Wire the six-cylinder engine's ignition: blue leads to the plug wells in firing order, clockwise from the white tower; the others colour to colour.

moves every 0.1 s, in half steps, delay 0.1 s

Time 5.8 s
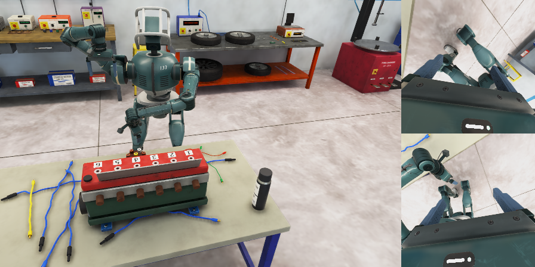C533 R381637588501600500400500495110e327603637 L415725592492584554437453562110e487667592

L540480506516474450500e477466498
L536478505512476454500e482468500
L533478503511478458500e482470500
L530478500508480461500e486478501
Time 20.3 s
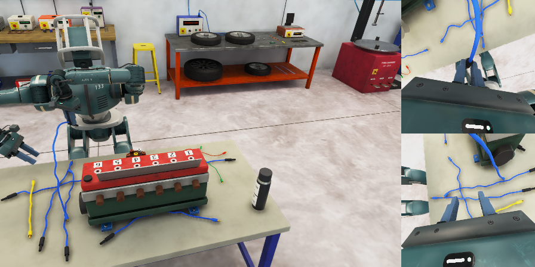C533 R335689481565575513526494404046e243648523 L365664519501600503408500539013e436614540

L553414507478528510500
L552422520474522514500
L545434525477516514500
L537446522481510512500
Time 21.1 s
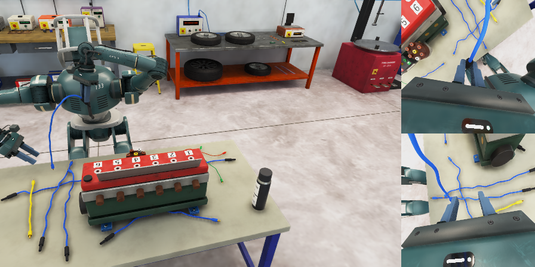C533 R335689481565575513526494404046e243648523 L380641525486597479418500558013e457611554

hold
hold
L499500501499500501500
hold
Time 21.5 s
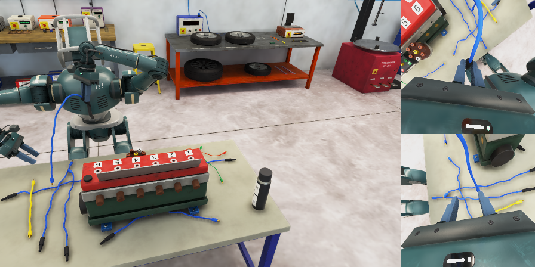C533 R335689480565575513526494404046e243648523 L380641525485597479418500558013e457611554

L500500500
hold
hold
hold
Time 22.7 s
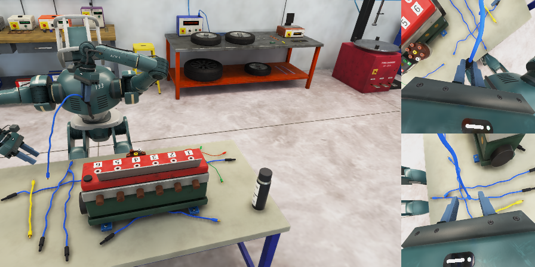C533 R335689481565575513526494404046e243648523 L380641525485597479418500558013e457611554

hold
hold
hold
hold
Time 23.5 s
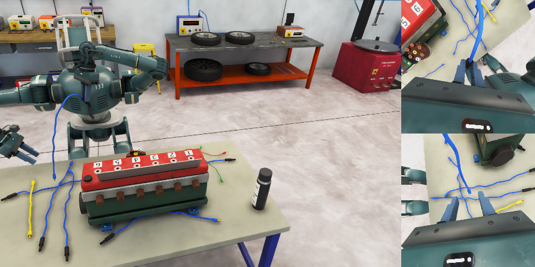C533 R335689481565575513526494404046e243648523 L380641525485597479418500558013e457611554

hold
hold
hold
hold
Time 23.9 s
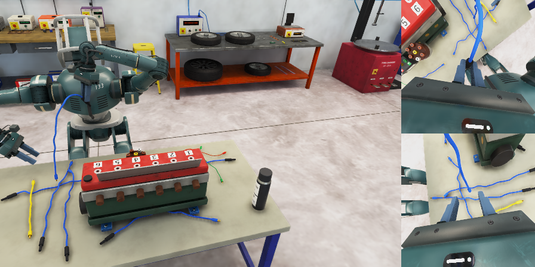C533 R335689481565575513526494404046e243648523 L380641525485597479418500558013e457611554

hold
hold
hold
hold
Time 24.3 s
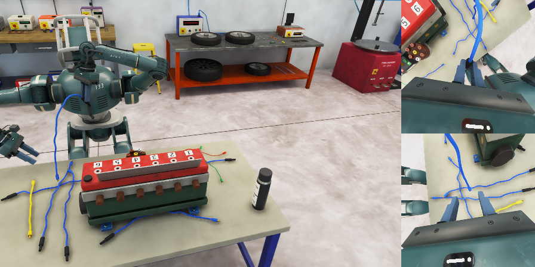C533 R335689481565575513526494404046e243648523 L380641525485597479418500558013e457611554

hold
R503518500
R507538501499500501500
R513558501
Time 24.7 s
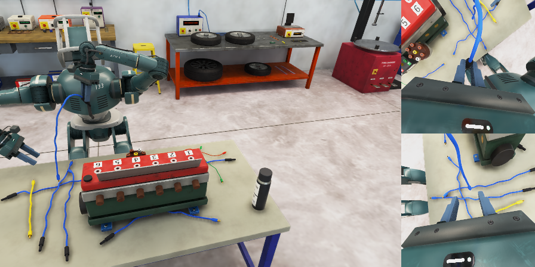C533 R336693481564576512526494404046e243649522 L380641525485597479418500558013e457611554

R517566502497500503500
R523562504
R527550506
R524536506499500499500
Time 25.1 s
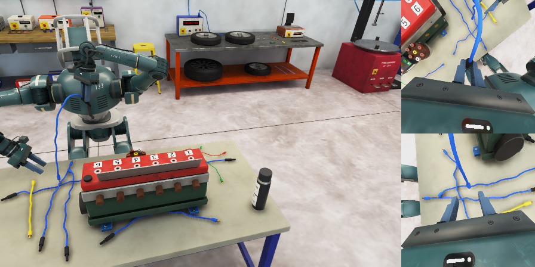C533 R340705481563577512526493404046e246651519 L380641525485597479418500558013e457611554

R520524505e511498488
R511514502
hold
hold
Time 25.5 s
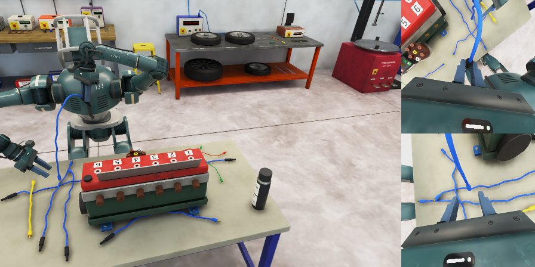C533 R343709482564576511526492404046e247651517 L380641525485597479418500558013e457611554

hold
hold
R500500500
hold
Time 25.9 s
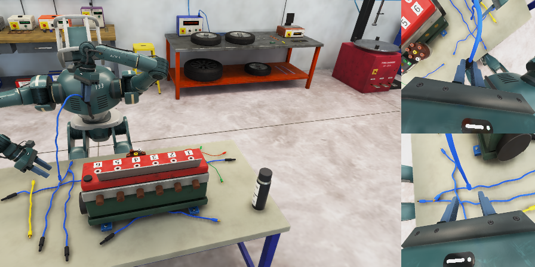C533 R343709482564576511526492404046e247651517 L380641525485597479418500558013e457611554

R503502500500500500480
R513512501501500499500
R528522501501500496500
R534530504501500496500
R534532504501500496500
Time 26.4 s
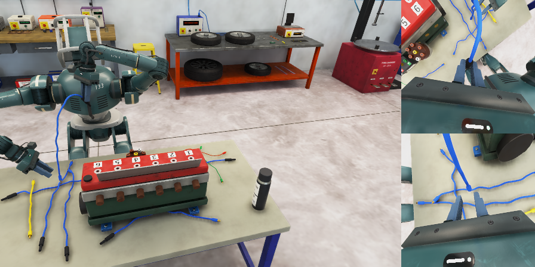C533 R347712482565575512526492404026e250653514 L380641525485597479418500558013e457611554

R526526504500500497500
R517518502
R507508501
R503504500
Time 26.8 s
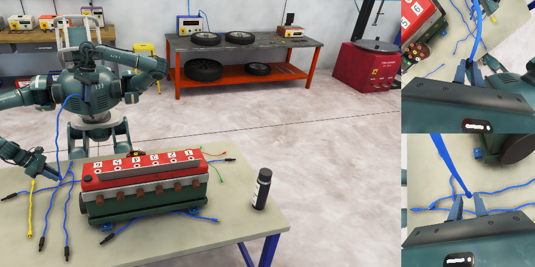C533 R352717482566574512526492404026e253654511 L380641525485597479418500558013e457611554

hold
R500500500500500500474
hold
hold
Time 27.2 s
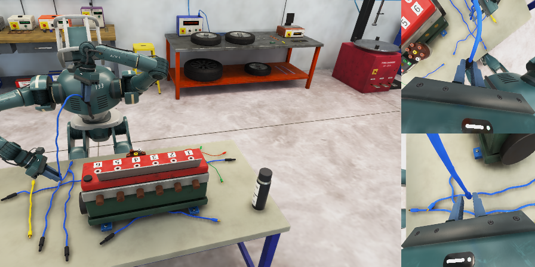C533 R352717482566574512526492404013e253654511 L380641525485597479418500558013e457611554

hold
hold
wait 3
R523490502500506500500 L521506486496496502500e519506512
R548480506503512500500 L544514472493494505500e539520519
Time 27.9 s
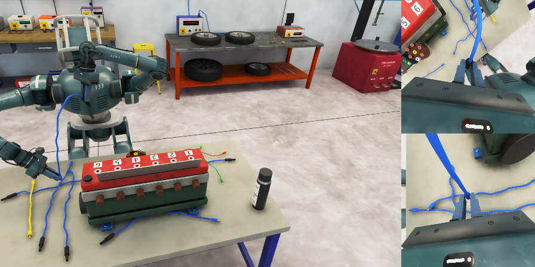C533 R352717482566574512526492404011e254654511 L380641525485597479418500558013e458611555

R576468509503518500500e545464468 L569522457490492508500e558538525
R590458511503522500500 L584524446486490509500e565550532
R597448512501524499500 L592526443485488508500e567552539
R598444513501526499500 L595526443483488509500
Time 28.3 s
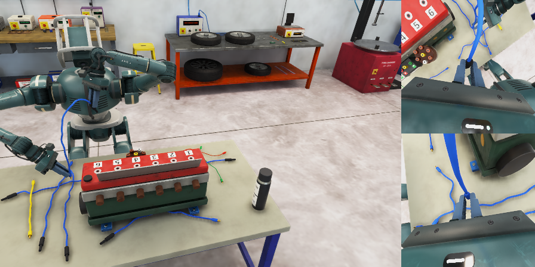C533 R368710484567574504513494401011e265644503 L395646515482594470415500552013e471620561

R597444512504526498500 L593526441485488508500
R596444513504526498500 L593528441485488508500
R595442511503528497500 L592526443485488508500
R595442511503528497500e602418506 L593524444483488507500
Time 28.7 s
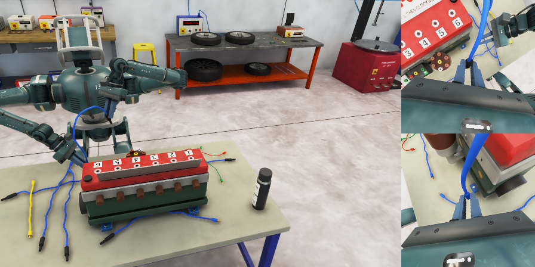C533 R388698486568573493495495400011e284628499 L414651503479589459411500545013e481632569

R595444511503528497500e604428513 L593524444483488507500
R595446511503526497500e600442517 L592526443483490507500
R598450510503526497500 L593524444483490507500
R600454512503528497500 L595524443483488507500
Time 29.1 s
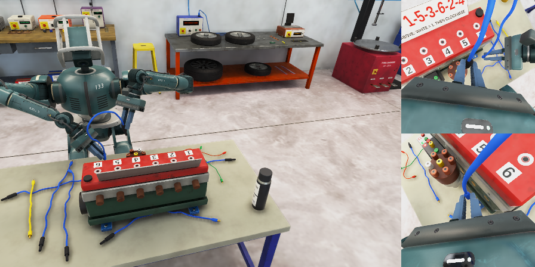C533 R409686488567572481476497403011e305616502 L433657491478582447407500538013e487641576

R601460513501528499500 L596522444482488505500e513528525
R603468514501528499500 L595522445483488504500e510520522
R598480513501524499500 L587522449485488505500
R588490510503520497500e592504532 L573524452488490505500
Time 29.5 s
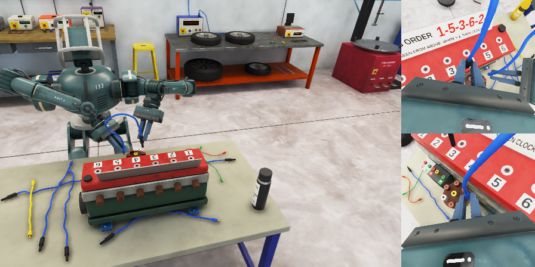C533 R430679491563571469457499410011e327613508 L453662479480575436405500530013e489646580

R564504501501514499500e566512522 L546522461490494502500
R539514495e543516512 L520522469
R518514495499502499500e520514502 L502516483
R507506495e506506500 L498506493
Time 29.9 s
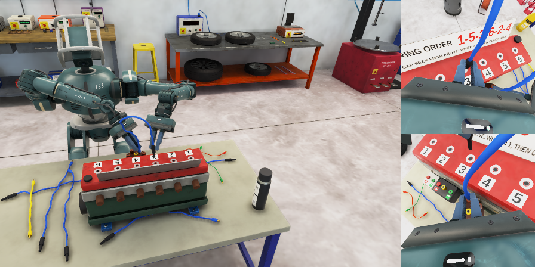C533 R442680491561571465450500413011e338616511 L461667472481571432404500526013e489648579

hold
hold
hold
L500500500
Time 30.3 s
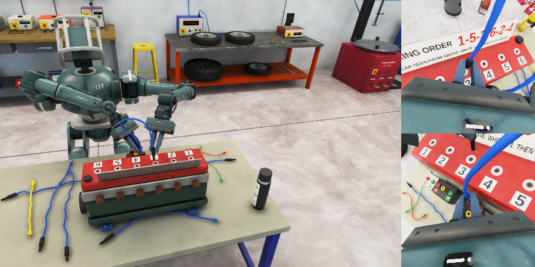C533 R442680491561571464450500414011e338616511 L461667471482571432404500526013e489648579

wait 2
R497502503 L500506503499500501500
R496506504 L502512507
R495508506499500499500 L505516510499500501500
R495508506 L508514510499500501500
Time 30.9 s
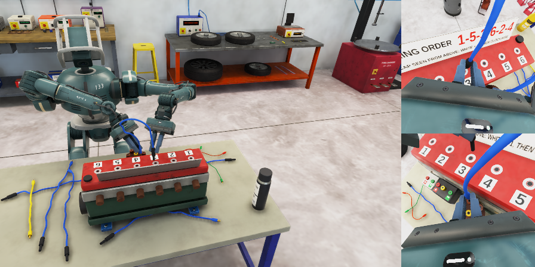C533 R442681491561571464450500414011e338616511 L461668472481570431404500526013e490649581

R496506504499500499500 L505514507
R497506503 L503514506499500501500
R499508501 L500514503
R499510501 L501512501
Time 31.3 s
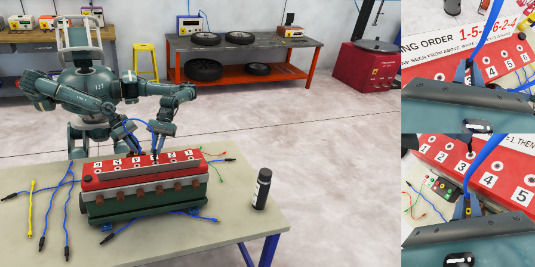C533 R441682492562570464450500414011e338616511 L462671474480569431404499526013e490651583

R500510500 L500510500
R500510500 L500510500
R501512501 L500514500503500500500
R501516501500500503500 L501518499
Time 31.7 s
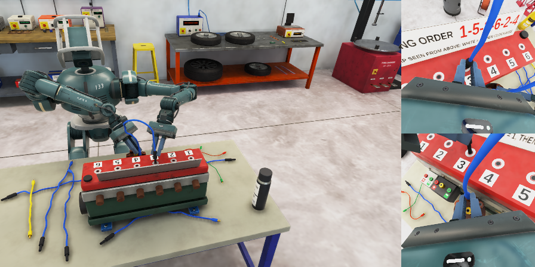C533 R441684492562570464450500414011e338616511 L462673474480569430404499526013e490651583

R501518501 L501520499
hold
L500520500506500500500
hold
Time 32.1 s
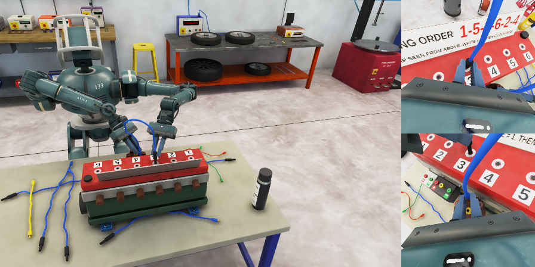C533 R441684492562569463449499414011e338616511 L462674474480569430404499526013e490652583

hold
R500522503504498504500 L500526500
R499526504505498507500 L500534500
R499530504 L500536500507500501500
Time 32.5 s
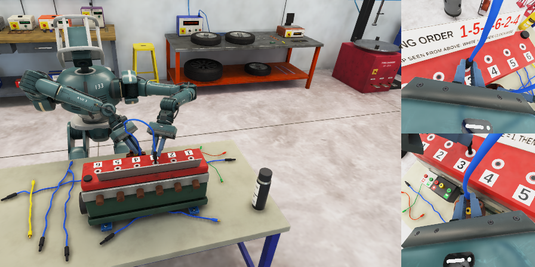C533 R441684492562569463450499413011e338616511 L462676474481569430403500526013e491652583

R499536504506500508500 L501530501508500500500
R499540504508500510500 L501532501511500499500
R499546504e514514499 L503540500513500501500
R499550504506500511500 L503546500513500501500
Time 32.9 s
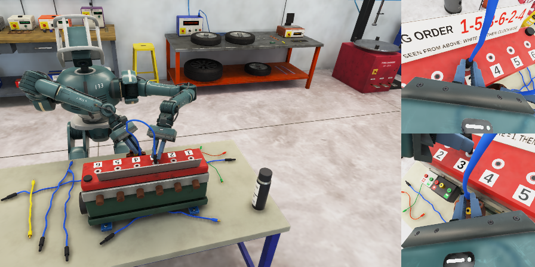C533 R441684492562570464450499414011e338616511 L462678473481570431403500526013e490653582

R499556504 L503550500514500499500
R499560504508498512500 L504550501
R499566504509498514500 L504556501516502501500
L504558501
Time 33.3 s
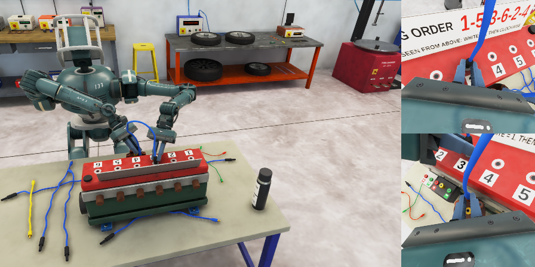C533 R441684492563569463450499413011e339617511 L462679473482570431403500526013e490653582

hold
hold
R499550504508500512500 L503560503
R500536503
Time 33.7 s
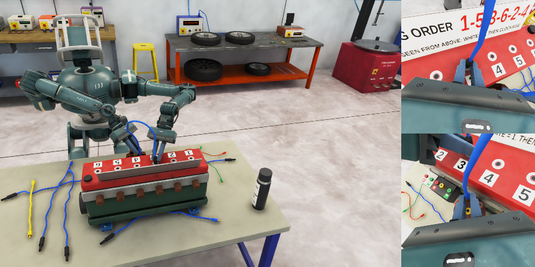C533 R441684492563569463450499413011e339617511 L462679473481570431403500526013e490653582

R500528503508500510500 L502558504
R501520501505500507500
R500516500503500503500
R500512500
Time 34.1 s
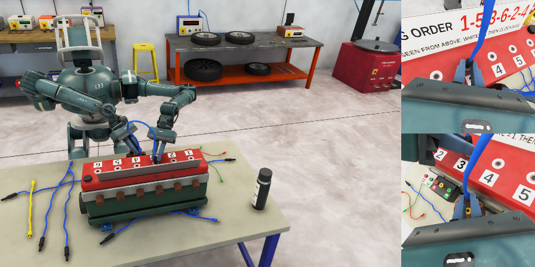C533 R441684492562570463450499414011e338617511 L462679473481570431404500526013e490653582

R501510499
R501510499502500504500
hold
hold
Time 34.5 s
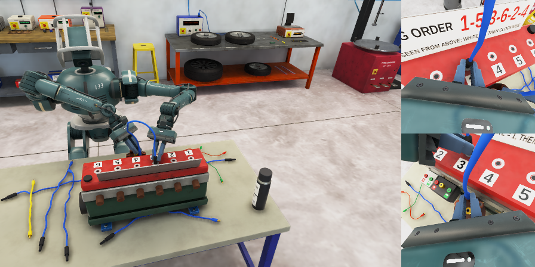C533 R441684492562570464450499414011e338617511 L462679473481570431404500526013e490653582

R501504499501500501500
R501498499
R501498499500500500500
hold
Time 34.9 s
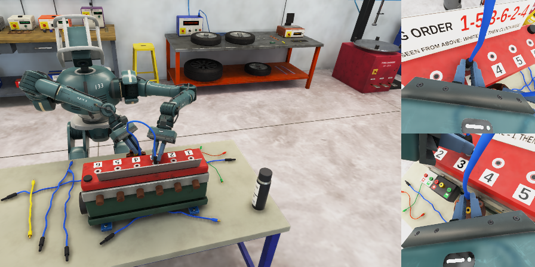C533 R441683492561570464450499414011e338616511 L462679473481570431404500526013e490653582

R504506496
R504508496 L500556506
R503512497e503498503
R503514497e503498503
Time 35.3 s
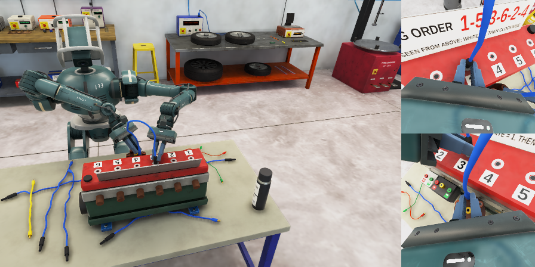C533 R441684492562570463450499414011e338616511 L462679473481570431404500526013e490653582

R503514497503498503500e504502501 L502556504
R503520497e504508498
R501520499502500504500e504508498 L502558504
Re506508497
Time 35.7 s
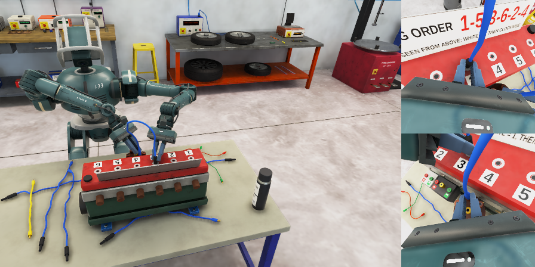C533 R441684492563569464450500413011e338616511 L462679473481570431404500526013e490653582

hold
hold
R501528499505500507500
R500534500506500508500
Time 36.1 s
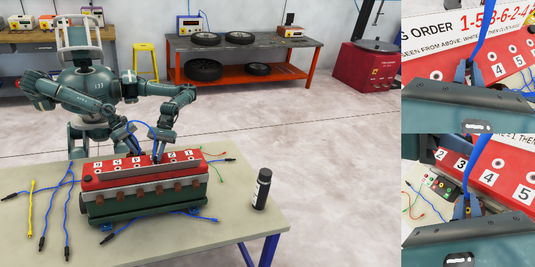C533 R441684492562569463450499413011e338616511 L462679473481570431404500526013e490653582

R499542501508500510500 L503558503
R500550503506500511500
R500558503508500512500 L503560503
R499564504
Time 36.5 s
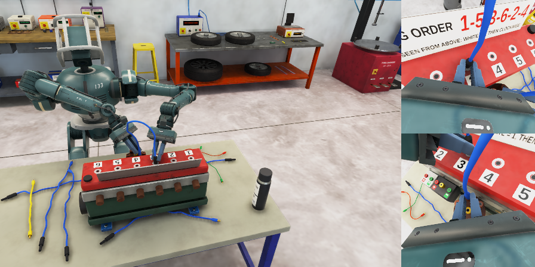C533 R441684492562569463450499414011e339617511 L462679473481570431404500526013e490653582

R499566504
hold
hold
R499546501508500512500 L501546501513500501500
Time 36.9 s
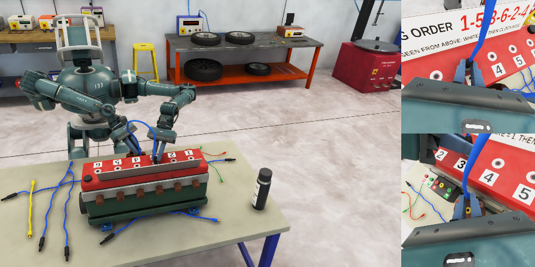C533 R441684492563569463450499414011e338617510 L462679473481570431404500526013e490653582

R499528501505500510500e504502501 L500534503507500501500
R499514501503500506500e502496504 L500518503501500501500
R499502501501500501500e499494504 L500504503499500501500
R499496501e496494502 L499500501
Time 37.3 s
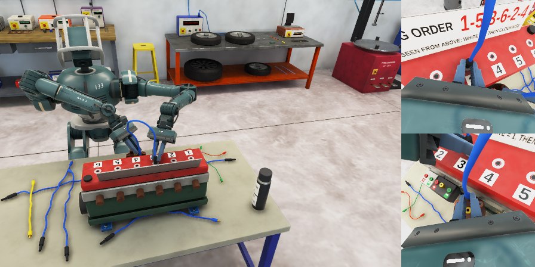C533 R441684492562569463450499413011e338616511 L462679473481569431403500526013e491654583

R499492501
R500486500
R500486500
R500490500
